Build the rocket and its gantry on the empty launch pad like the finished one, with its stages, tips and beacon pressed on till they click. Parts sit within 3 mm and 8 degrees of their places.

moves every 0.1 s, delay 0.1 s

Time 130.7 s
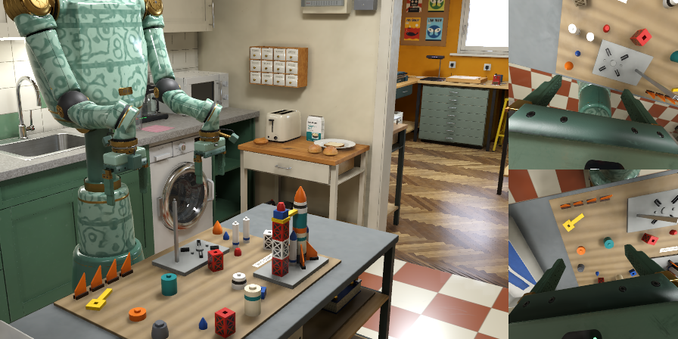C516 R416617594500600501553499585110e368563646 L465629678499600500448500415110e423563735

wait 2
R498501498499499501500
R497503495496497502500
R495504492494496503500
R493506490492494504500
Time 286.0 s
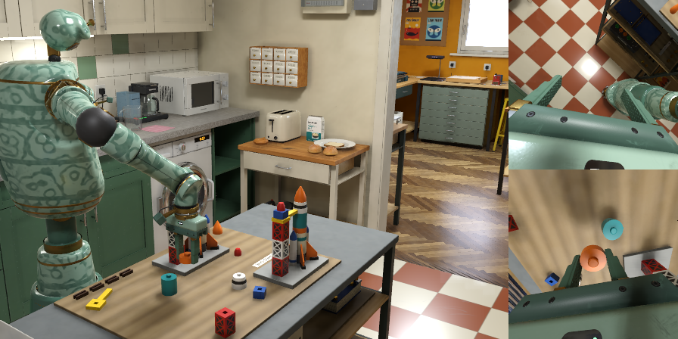C516 R455661595497600501418497557043e411562560 L349624807550587497493501400110e258587776

R514485549e524510517
R510485551e525510520
R506485552
R500487552
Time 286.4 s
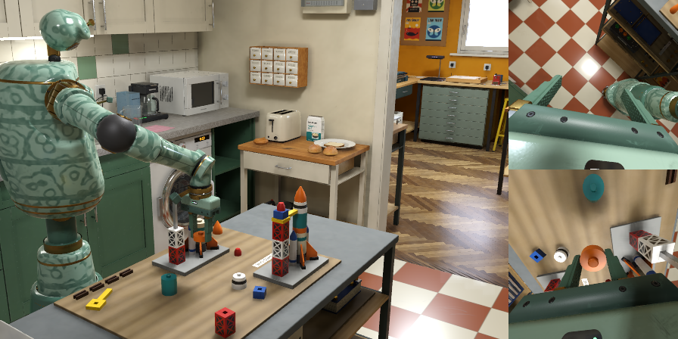C516 R461654617497600501418498557043e421567567 L349624807550587497493501400110e258587776

R497487552
R494488552500501500500
R491492550
R489496547
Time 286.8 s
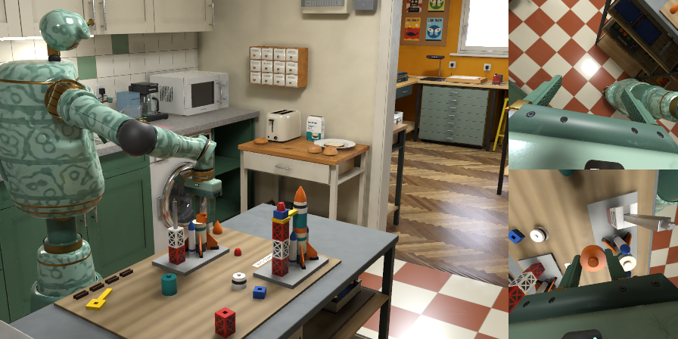C516 R460649639497600500418498557043e431571578 L349624807550587497493501400110e258587776

R489500539
R490503531
R493510519
R497517508
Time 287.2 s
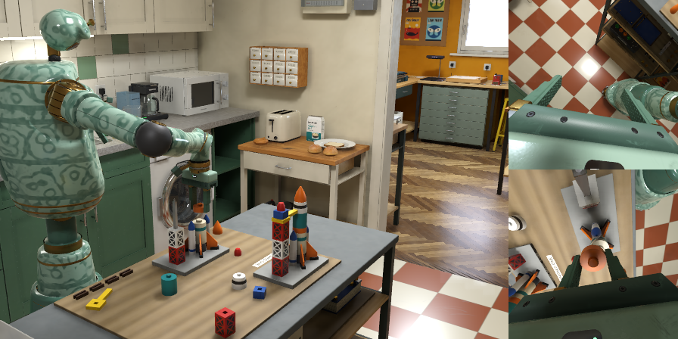C516 R455648656497600500418498558043e438575589 L349624807550587497493501400110e258587776

R499517502
R499513500
R500506500
hold
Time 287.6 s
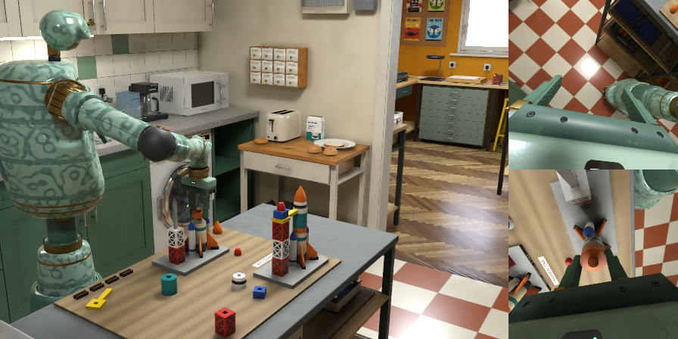C516 R455655659497600500418497558043e438579592 L349624807550587497493501400110e258587776

hold
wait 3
R499500499
hold
hold
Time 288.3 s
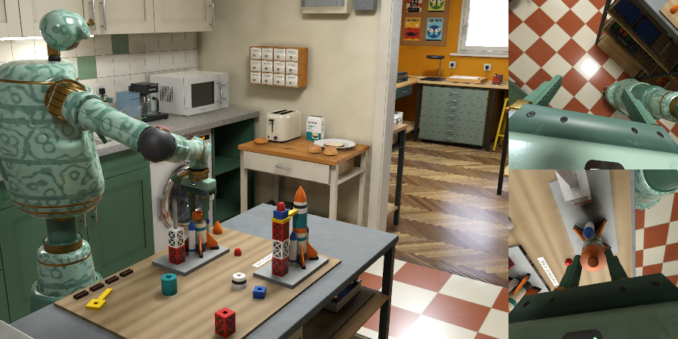C516 R454656658497600500418497558043e438579592 L349624807550587497493501400110e258587776

hold
R500501500
R500503500
R500504500
R500506499
R500508499
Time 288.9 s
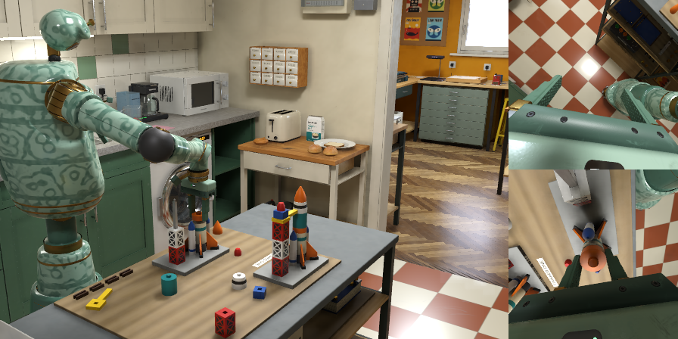C516 R454657658497600500418497558043e438579592 L349624807550587497493501400110e258587776

R500509500
R499508500
R499510500e501502503
R500512499
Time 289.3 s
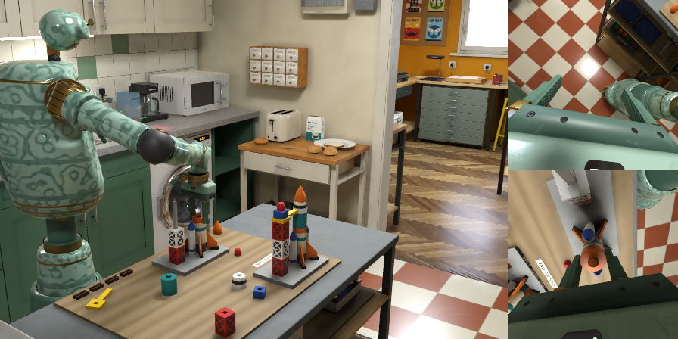C516 R454659659497600500418498558043e438580593 L349624807550587497493501400110e258587776

R500515499
hold
hold
hold
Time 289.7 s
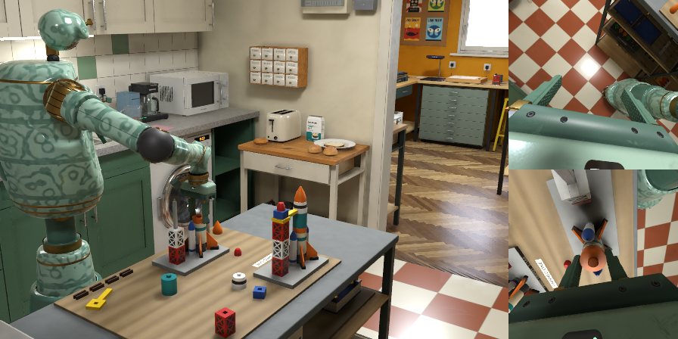C516 R454659659497600500418498558043e438580593 L348624807550587497493501400110e258587776

R499510499
R499506499
R500503499
R500501499
R499500499
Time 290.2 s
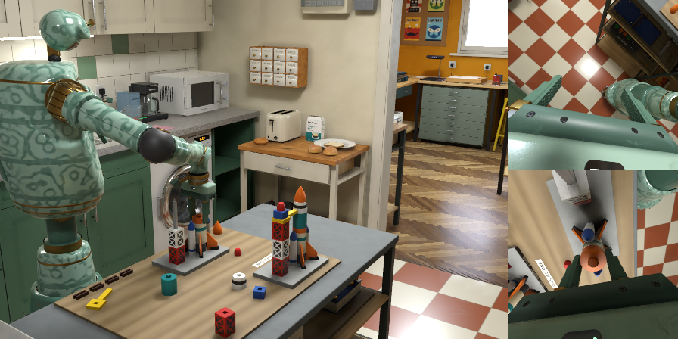C516 R454659658497600500418497558043e438580593 L349624807550587497493501400110e258587776

R500500500500500500512
hold
hold
hold
hold
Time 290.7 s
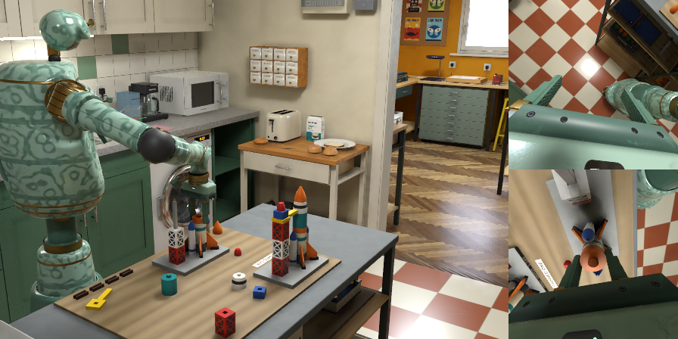C516 R454659658497600500418497558043e438580593 L349624807550587497493501400110e258587776

hold
R499498499
R499491500
R500484500
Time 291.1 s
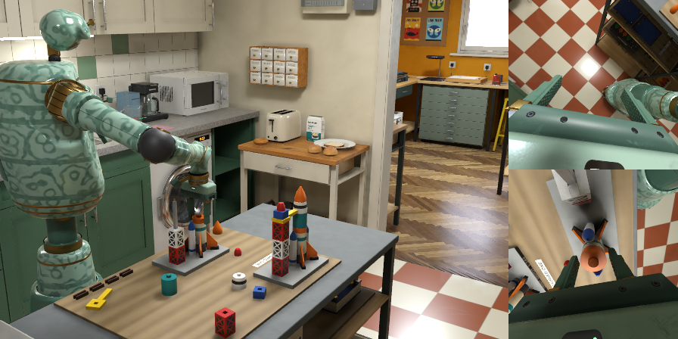C516 R454659658497600500418497558055e438580593 L349624807550587497493501400110e258587776

R501481497
R503481493
R507484484
R510489472
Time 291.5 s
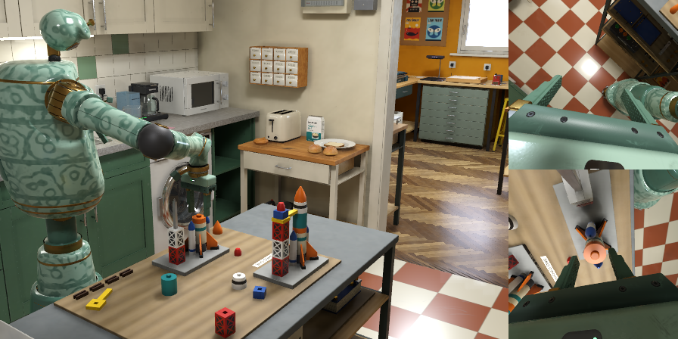C516 R455651657497600500418497558055e438576590 L349624807550587497493501400110e258587776

R512495461
R511500454499500500505
R507505451
R502509450500499500500
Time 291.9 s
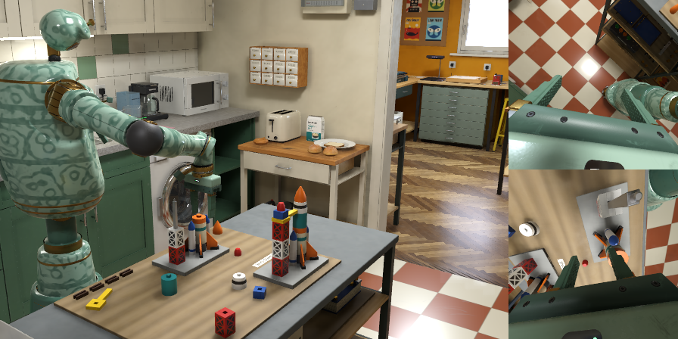C516 R460649642497600500418497558060e432572580 L349624807550587497493501400110e258587776

R496511451
R491512452
R484514454
R479516457
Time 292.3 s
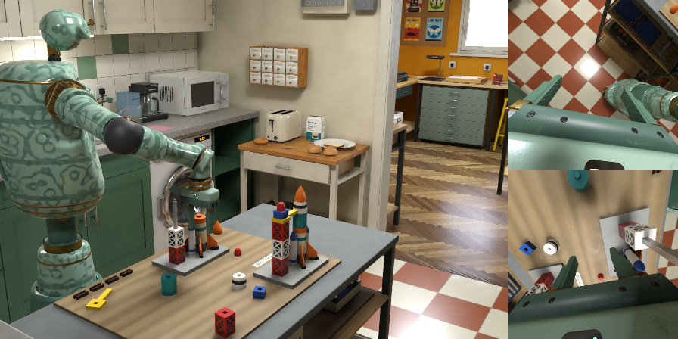C516 R459653621497600501418497557060e421568568 L349624807550587497493501400110e258587776

R475517460
R472519464
R472518470
R474517475
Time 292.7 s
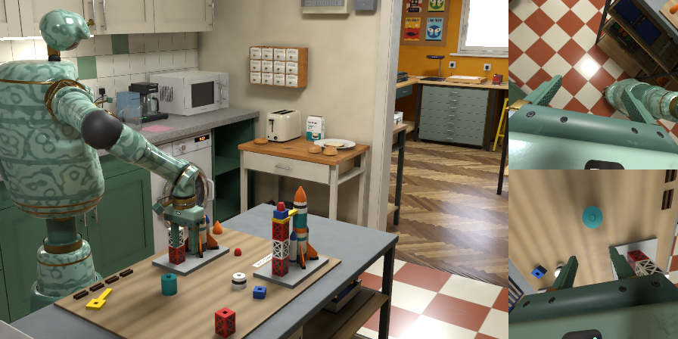C516 R449660603498600501418498557060e411562560 L349624807550587497493501400110e258587776

R480516482
R486515488
R493512494500499500500
R498510499
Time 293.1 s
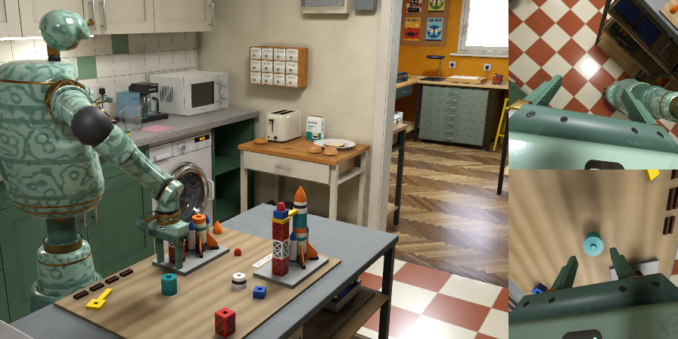C516 R440667595498600501418498558060e408560558 L349624807550587497493501400110e258587776

hold
R500502500
hold
hold
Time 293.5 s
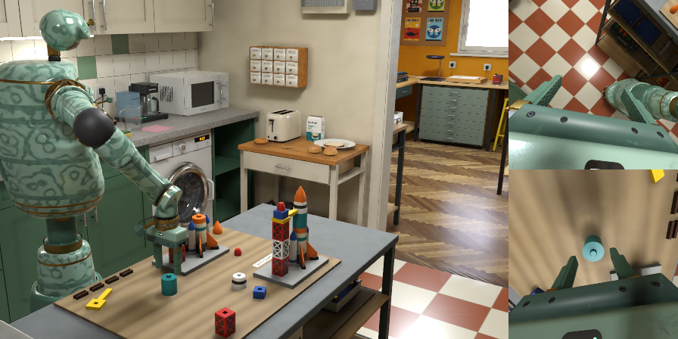C516 R439670595498600501418498557060e408561559 L349624807550587497493501400110e258587776

R500504500
R500510500
R500520500
R500526500
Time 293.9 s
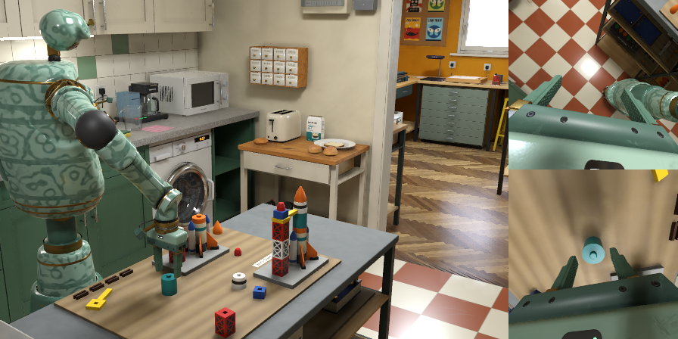C516 R439673594498600501418498557060e409562559 L349624807550587497493501400110e258587776

R500523500
R500516500
R500509500
hold
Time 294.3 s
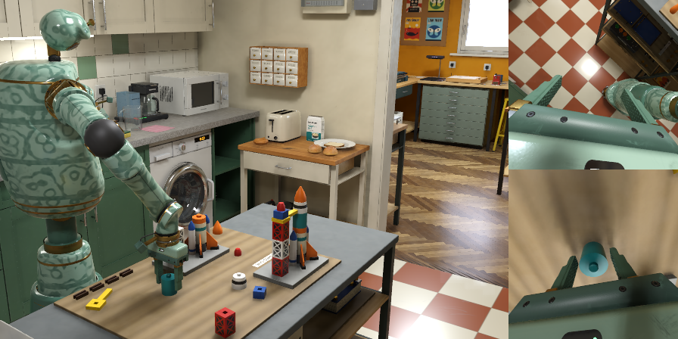C516 R439682594497600501418498557060e413568562 L349624807550587497493501400110e258587776

R500500500
R500500500500500500460
R500500500500500500460
R500499500500500500460
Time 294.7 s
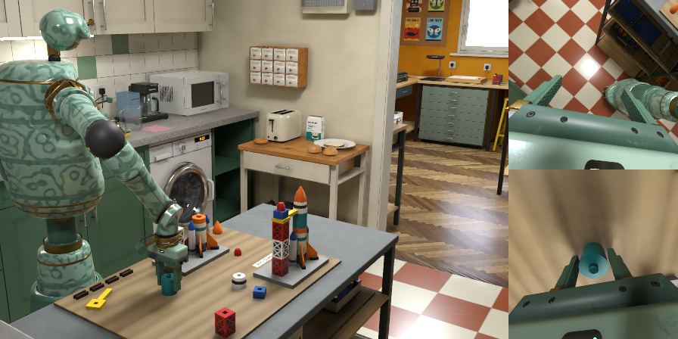C516 R439683594498600501418498557043e413569563 L349624807550587497493501400110e258587776

R500499500500500500490
R500498500500500500490
R500492500500500500490
R501484502
R507479507
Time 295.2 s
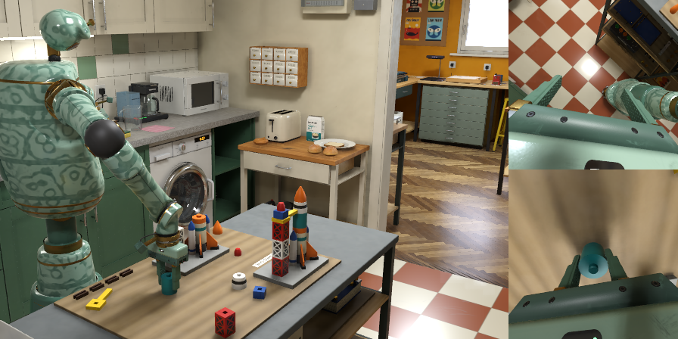C516 R439681594498600501418498557042e413568562 L349624807550587497493501400110e258587776

R515477513
R523473521
R528469527
R529468532500501500500
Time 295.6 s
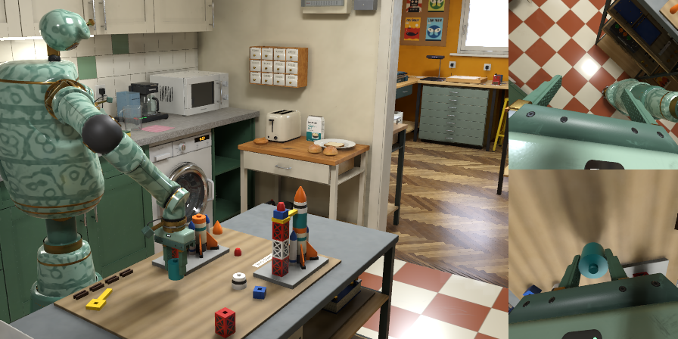C516 R445671600498600501418498557042e413565562 L349624807550587497493501400110e258587776

R527468536
R523469539e519503514
R519470541
R514472544
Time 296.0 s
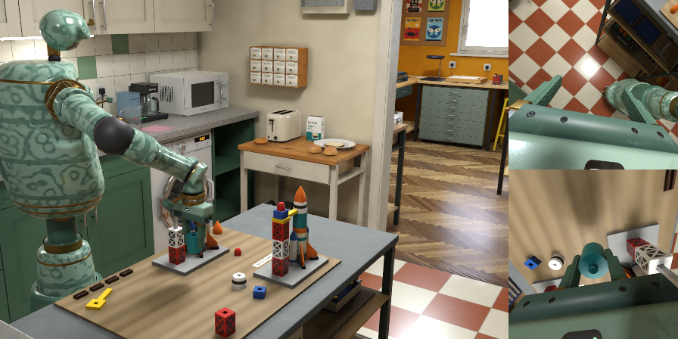C516 R457658615497600501418497557042e419567566 L349624807550587497493501400110e258587776

R508474546
R503476548
R497479549
R492483548
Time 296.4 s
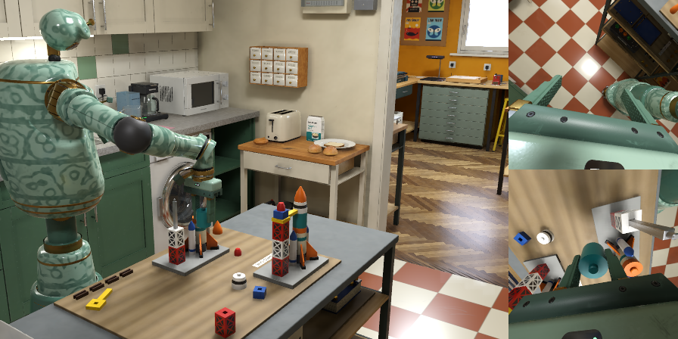C516 R461647635497600500418498557042e428569575 L349624807550587497493501400110e258587776

R489488544500501500500
R488493536
R489498527
R493506517
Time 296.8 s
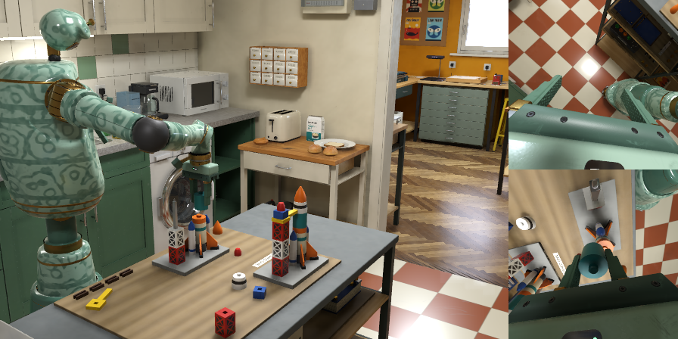C516 R456641654497600499418498558042e437571586 L349624807550587497493501400110e258587776

R496514508e504504508
R499516502
R500512501
R499506500
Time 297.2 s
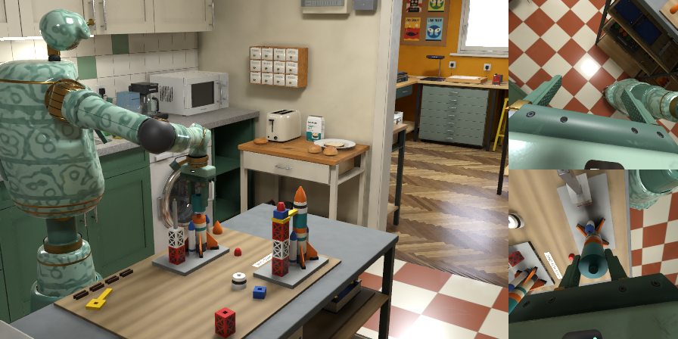C516 R455646658497600500418498558042e439573591 L349624807550587497493501400110e258587776

hold
R500500499
hold
hold
R500501500
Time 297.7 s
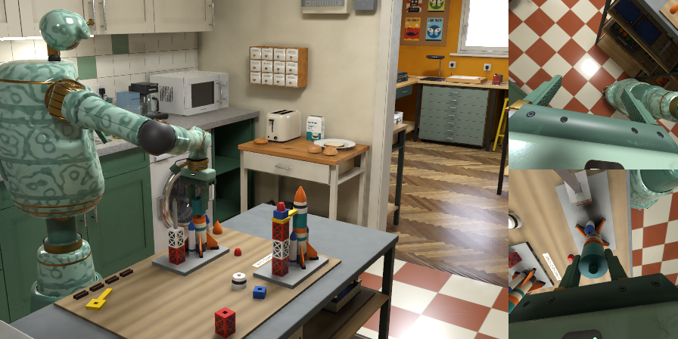C516 R454648658497600500418498558042e439574591 L349624807550587497493501400110e258587776

R499503500
R499505500
R500506499
R500508500
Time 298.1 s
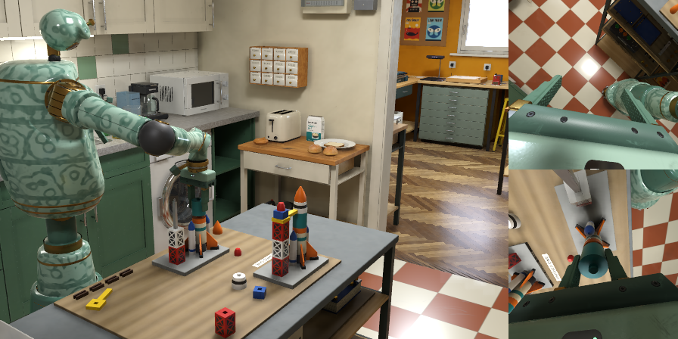C516 R454649658497600500418498558042e439574591 L349624807550587497493501400110e258587776

R500509500
R500508500
R500511499
R500514499
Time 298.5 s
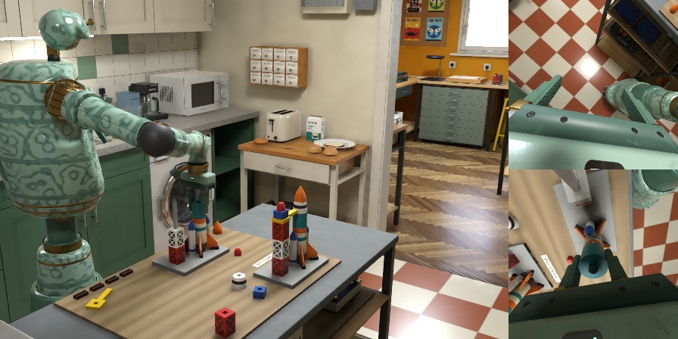C516 R454651658497600500419498558042e439575591 L349624807550587497493501400110e258587776

R500516499
hold
hold
R500510499
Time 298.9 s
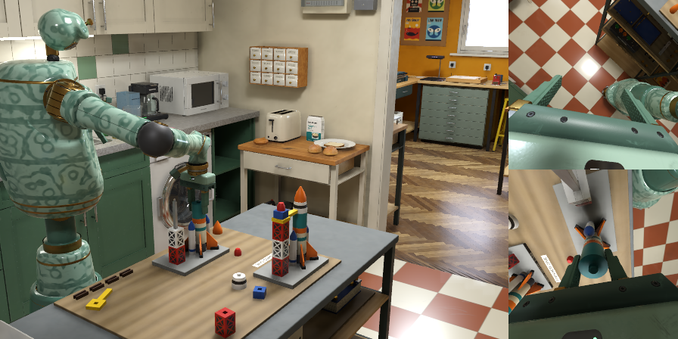C516 R454651658498600500418498558042e439576592 L348624807550587497493501400110e258587776

R500506499
R500503499
R500501500
R500500500
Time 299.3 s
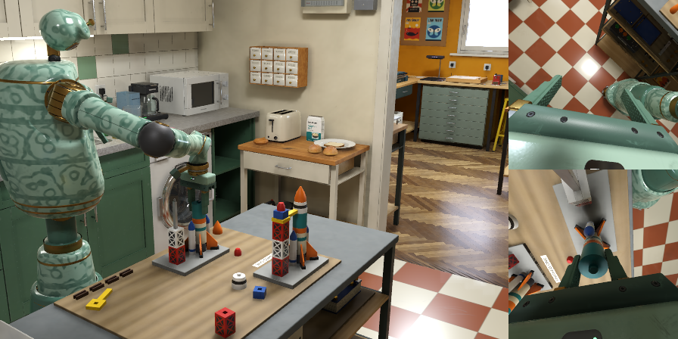C516 R454651658497600500418498558042e439575591 L349624807550587497493501400110e258587776

R500500500500500500513
hold
hold
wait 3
R500499500
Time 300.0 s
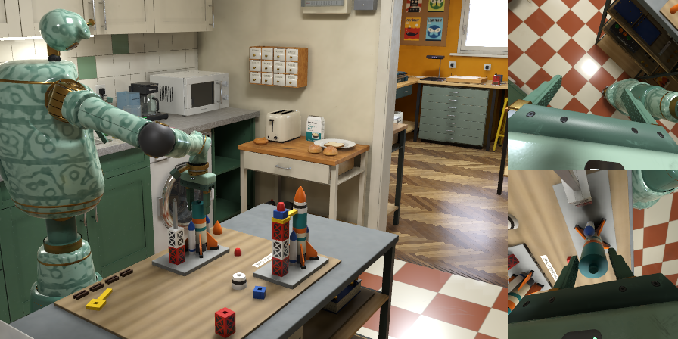C516 R454651658497600500419498558055e439575591 L349624807550587497493501400110e258587776

R500492500
R500483500
R500477498
R502474496500499500500
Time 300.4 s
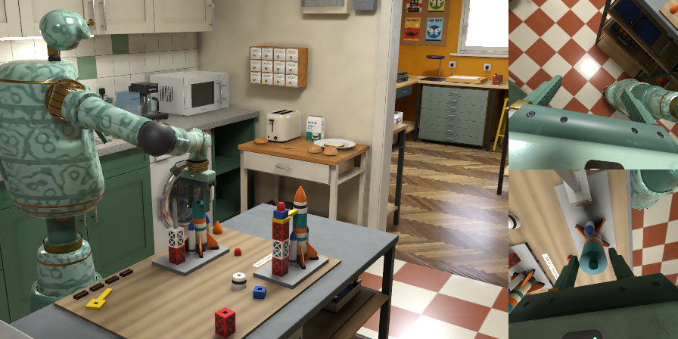C516 R454648658497600500418498558055e439574591 L349624807550587497493501400110e258587776

R508476487500497500500
R515481476500496500500
R520490466500495500500
R523500460499494500504
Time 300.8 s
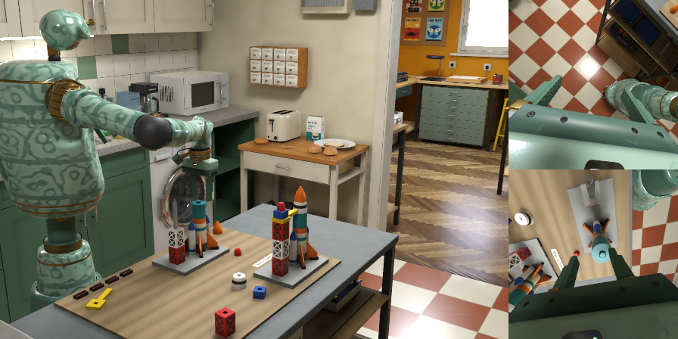C516 R458638653498600500416498555055e437569586 L349624807550587497493501400110e258587776

R524512460499493500500
R523521462500493500500
R522527464500494500500
R522529465500494500500
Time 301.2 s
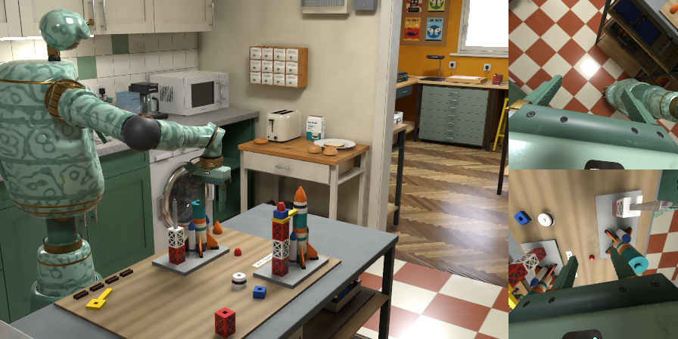C516 R468642636497600500411497546059e431569578 L349624807550587497493501400110e258587776

R521530465500494500500
R521530465500494499500
R521530465500494499500
R521529466500494499500
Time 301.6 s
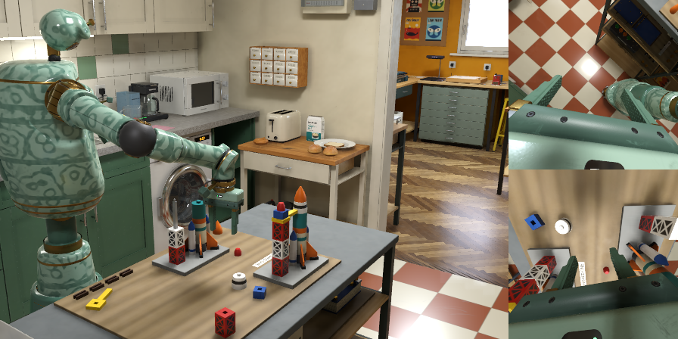C516 R478655621497600501408497538059e429572577 L349624807550587497493501400110e258587776

R519527469499495499500
R517525473499496499500
R513522480500496499500
R508520487
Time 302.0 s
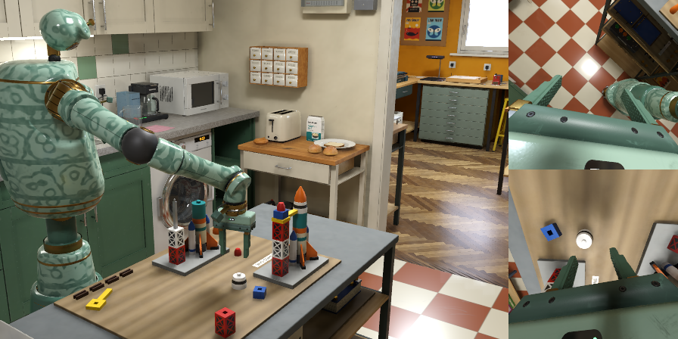C516 R487667608498600500405498531059e430577580 L349624807550587497493501400110e258587776

R504516494500499500500
R502511499
R500505500
hold
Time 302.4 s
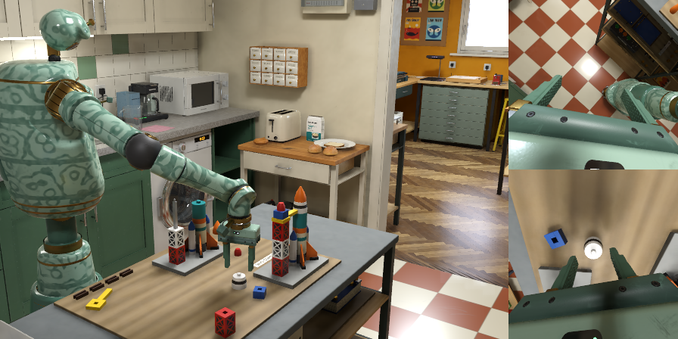C516 R489674604498600501404498529059e432582584 L349624807550587497493501400110e258587776

hold
hold
R500505501
R501511501
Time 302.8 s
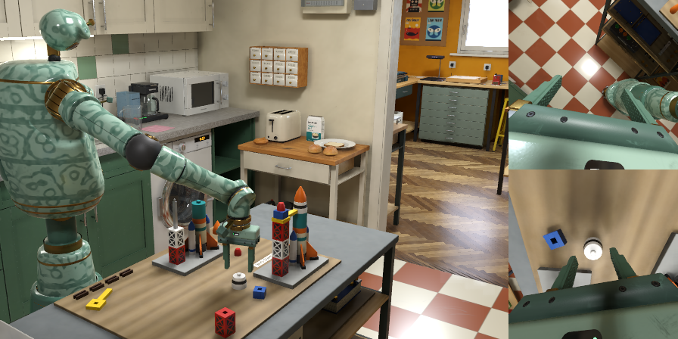C516 R489674604498600500404498529059e431582584 L349624807550587497493501400110e258587776

R501520501e504509511
R500526500e504513514
R500524500e502514514
R500517500
